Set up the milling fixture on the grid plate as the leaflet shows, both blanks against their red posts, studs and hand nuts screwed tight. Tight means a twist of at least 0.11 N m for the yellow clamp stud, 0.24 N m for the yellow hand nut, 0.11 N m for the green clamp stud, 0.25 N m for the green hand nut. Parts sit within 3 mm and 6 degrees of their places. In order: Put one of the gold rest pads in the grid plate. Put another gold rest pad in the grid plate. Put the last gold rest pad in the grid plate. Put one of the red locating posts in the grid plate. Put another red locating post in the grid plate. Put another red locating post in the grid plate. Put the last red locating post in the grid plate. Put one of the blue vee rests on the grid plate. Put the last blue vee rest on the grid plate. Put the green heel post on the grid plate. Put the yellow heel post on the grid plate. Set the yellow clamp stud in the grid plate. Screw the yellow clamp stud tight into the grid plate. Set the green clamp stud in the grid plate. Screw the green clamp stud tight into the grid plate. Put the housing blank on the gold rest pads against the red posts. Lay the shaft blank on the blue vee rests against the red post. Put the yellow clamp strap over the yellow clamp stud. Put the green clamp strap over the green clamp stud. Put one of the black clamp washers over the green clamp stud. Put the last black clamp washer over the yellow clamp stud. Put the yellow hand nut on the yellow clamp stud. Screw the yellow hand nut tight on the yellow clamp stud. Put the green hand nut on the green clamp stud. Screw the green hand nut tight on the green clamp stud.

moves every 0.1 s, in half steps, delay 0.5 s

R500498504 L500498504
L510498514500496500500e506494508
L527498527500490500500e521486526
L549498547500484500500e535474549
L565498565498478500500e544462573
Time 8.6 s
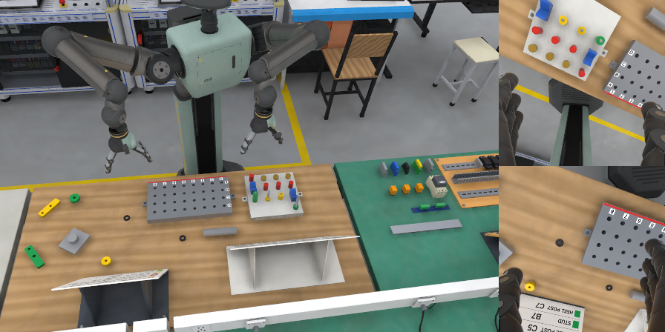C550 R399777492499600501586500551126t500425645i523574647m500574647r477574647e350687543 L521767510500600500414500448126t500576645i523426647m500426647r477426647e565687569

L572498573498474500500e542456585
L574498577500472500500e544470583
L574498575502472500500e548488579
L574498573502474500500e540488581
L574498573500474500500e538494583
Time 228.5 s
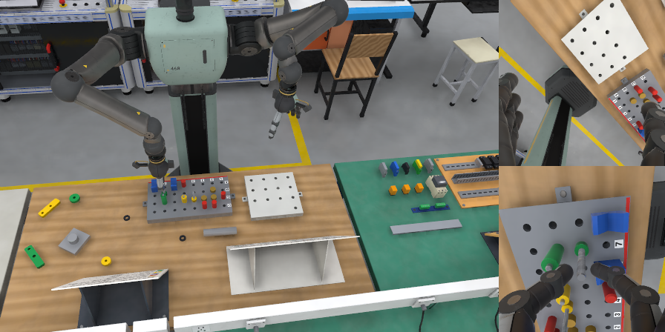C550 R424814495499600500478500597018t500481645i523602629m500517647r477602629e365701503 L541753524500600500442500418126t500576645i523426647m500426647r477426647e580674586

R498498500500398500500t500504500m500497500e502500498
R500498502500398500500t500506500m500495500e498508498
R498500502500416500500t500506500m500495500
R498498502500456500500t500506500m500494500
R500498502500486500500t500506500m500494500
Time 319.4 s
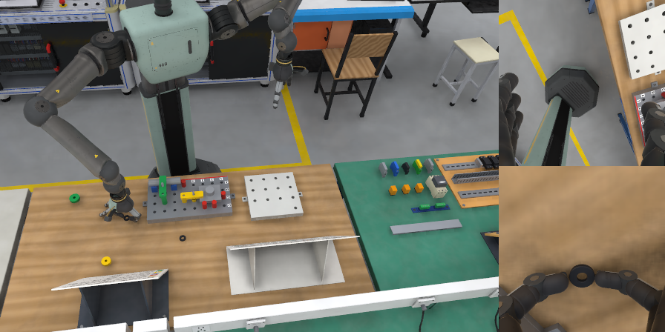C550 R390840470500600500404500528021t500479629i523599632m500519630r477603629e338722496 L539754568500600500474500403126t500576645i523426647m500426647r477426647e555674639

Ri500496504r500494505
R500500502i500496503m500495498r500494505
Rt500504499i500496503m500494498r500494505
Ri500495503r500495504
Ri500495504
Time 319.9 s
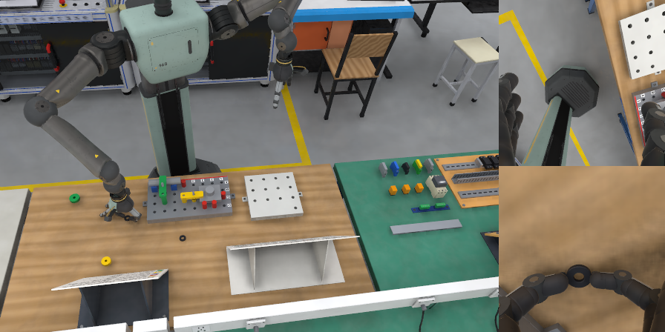C550 R389840470499600500404499529020t500478629i523597634m500515629r477599633e338722496 L539754568500600500474500403126t500576645i523426647m500426647r477426647e555674639

hold
R502494500t500504498i500494504m500494497
R502484500i500497502
R500472502
R502462504
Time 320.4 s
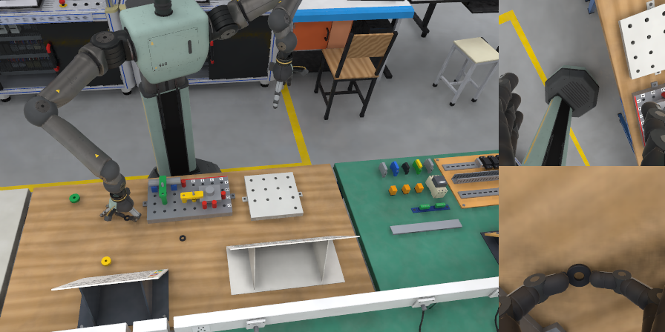C550 R389840471499600500404498528019t500478629i523595636m500515631r477595635e339722496 L539754568500600500474500403126t500576645i523426647m500426647r477426647e555674639

R516446514500494498500
R535432527500486500500
R551432539500480500500e520468490 Le498498496
R561438547500478500500
R565442549502476500500
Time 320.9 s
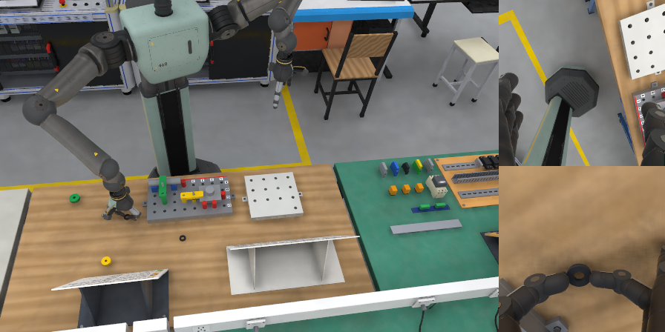C550 R390837471499600500404499528019t500478629i523588640m500515631r477592638e337721496 L540754568500600500474500403126t500576645i523426647m500426647r477426647e555674639

R567442551502474500500
R569446553500474500500
R569452553500476502500
R567462553502476502500e568474481
R563474549502478500500e566480485
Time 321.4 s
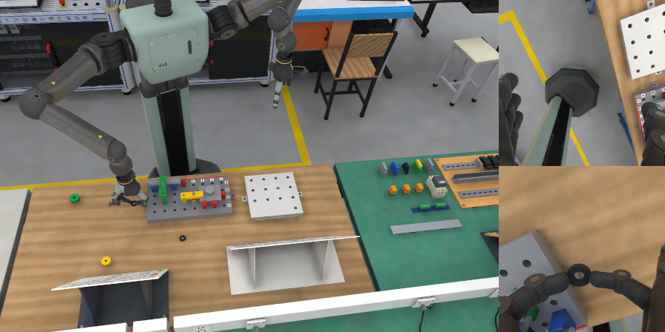C550 R400821478500600499401500515019t500478629i523588640m500515631r477591638e338714495 L539754568500600500474500403126t500576645i523426647m500426647r477426647e555674639

R539504531500486500500
R514530514
R500528504
hold
hold
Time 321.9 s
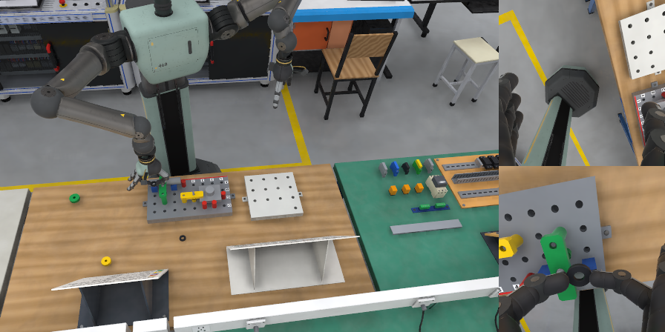C550 R418808492499600500400499491019t500478629i523588640m500515631r477591638e353707491 L539754568500600500474500403126t500576645i523426647m500426647r477426647e555674639

hold
hold
R498502500504500500500
R496508498510500500500
R494510498
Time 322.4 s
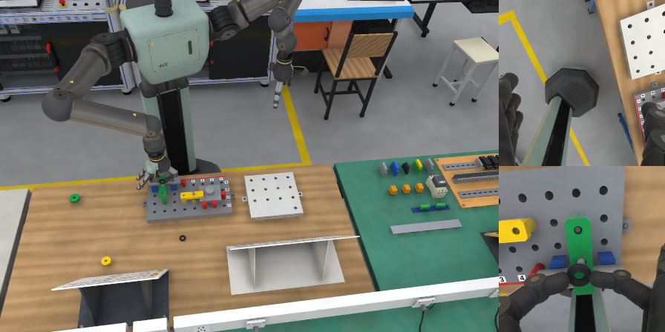C550 R424811495499600500401499485019t500478629i523588640m500515631r477591638e360708489 L540754568500600500474500403126t500576645i523426647m500426647r477426647e555674639

R496510500504500500500
R498510502
R498510502
R498510502
R500510502
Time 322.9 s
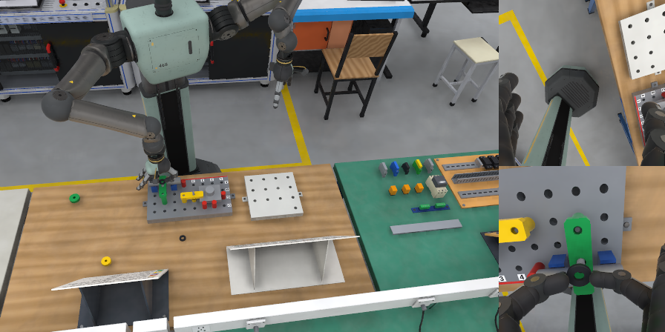C550 R424812495499600503401499485019t500478629i523588640m500515631r477591638e359709489 L540754568500600500474500403126t500576645i523426647m500426647r477426647e555674639

R500510502
R498510502
hold
hold
hold
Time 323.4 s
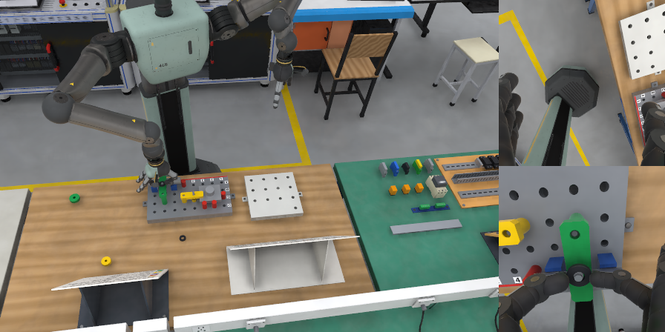C550 R423815495499600505401499485019t500478629i523588640m500515631r477591638e359711489 L540754568500600500474500403126t500576645i523426647m500426647r477426647e555674639

hold
hold
hold
hold
hold
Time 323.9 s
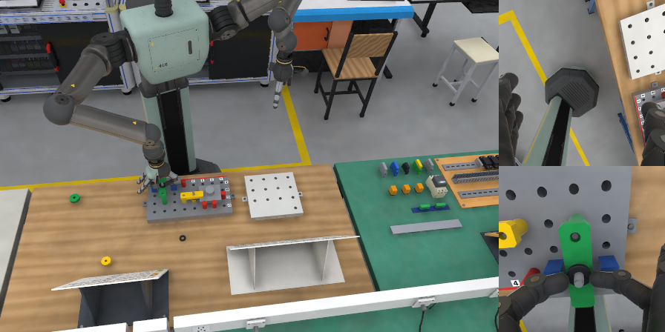C550 R423817495499600505401499485019t500478629i523588640m500515631r477591638e360712489 L540754568500600500474500403126t500576645i523426647m500426647r477426647e555674639

Rt500502499i500502499m500496497
Rt500501500i500501500m500499500
Rt500499500m500501500
hold
Rt500498500m500502500
R500498500t500498500i500503498m500504500r500502499
Rt500495500i500507495m500507500r500506495
Rt500495500i500512491m500508500r500505496
Rt500497500i500509493
Rt500499500i500505496m500503500r500510492
Ri500505496
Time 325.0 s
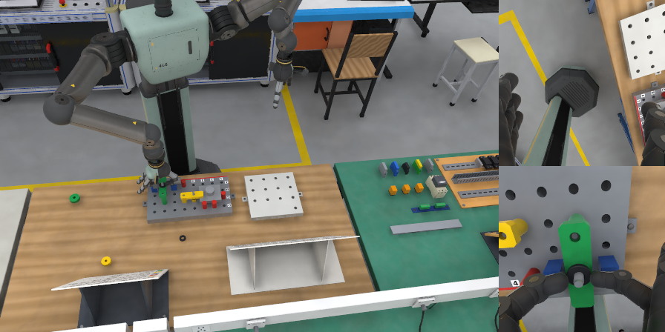C550 R423817495499600505401499485021t500477629i523588641m500516631r477591638e360712489 L540754568500600500474500403126t500576645i523426647m500426647r477426647e555674639

Ri500505496
hold
hold
R498498502i500501499
hold
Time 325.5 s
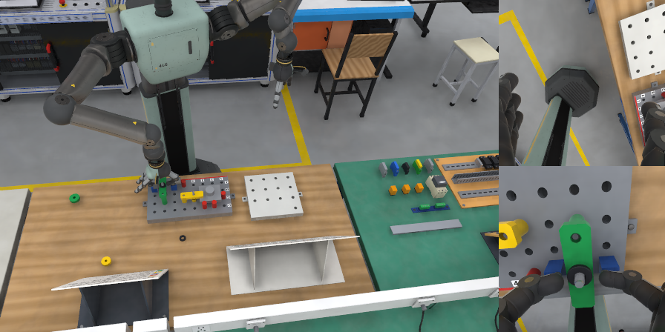C550 R423817495499600505401499485034t500473629i523598634m500524631r477595636e360712489 L540754568500600500474500403126t500576645i523426647m500426647r477426647e555674639

R498492502
R498472500i500502498
R504460490500502500500
R519476464498510500500
R533498435498518500500
R540512421498520500500
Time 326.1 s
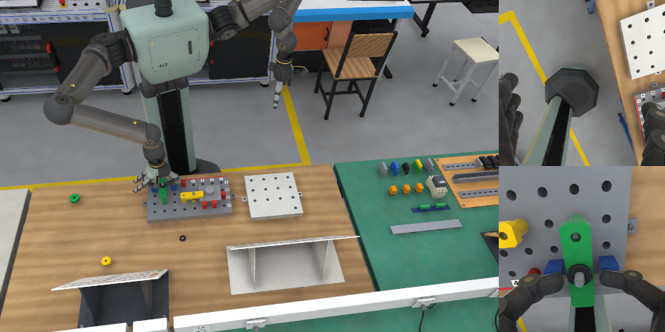C550 R423817495499600505401499485034t500473629i523601631m500525631r477602630e360712489 L540754568500600500474500403126t500576645i523426647m500426647r477426647e555674639

R542518421498520500500
R542524421496522498500
R540526421496522498500m500501500
R538528423496522500500
R538532425496522500500
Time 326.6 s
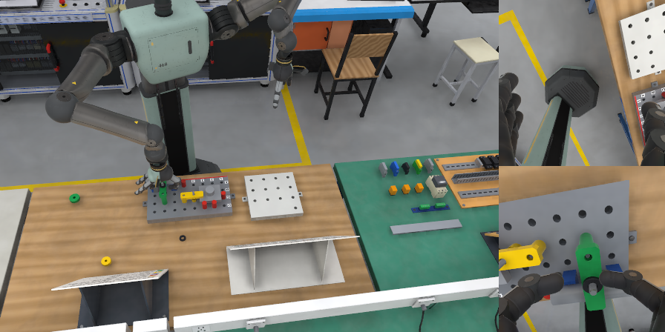C550 R428812485499600504400499495034t500473629i523601631m500525631r477602630e362710488 L540754568500600500474500403126t500576645i523426647m500426647r477426647e555674639

R539536427496520500500
R535536433496520500500t500499500
R525534451496514500500
R513530470498508500500
R504516488498504500500
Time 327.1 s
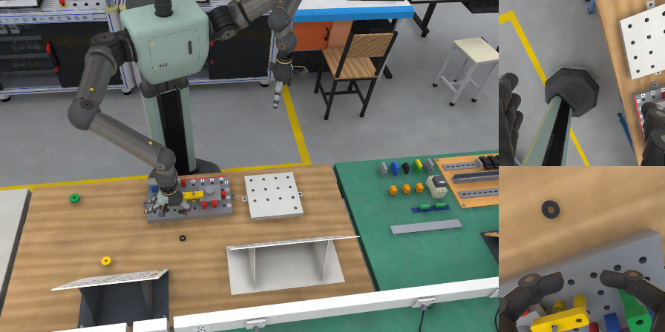C550 R440819463500600502401499515034t500473629i523601631m500525631r477602630e378715487 L540754568500600500474500403126t500576645i523426647m500426647r477426647e555674639

hold
R496498502498500498500
hold
hold
R498522502
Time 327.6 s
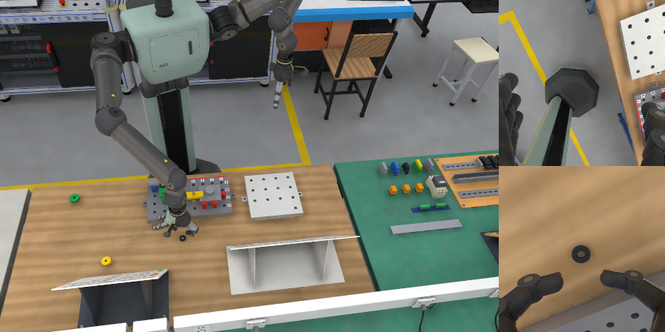C550 R448829449499600501404499528035t500473629i523601631m500525631r477602630e396724490 L540754568500600500474500403126t500576645i523426647m500426647r477426647e555674639

R498544502
R496548504
R496538502
R498526502
R498514502
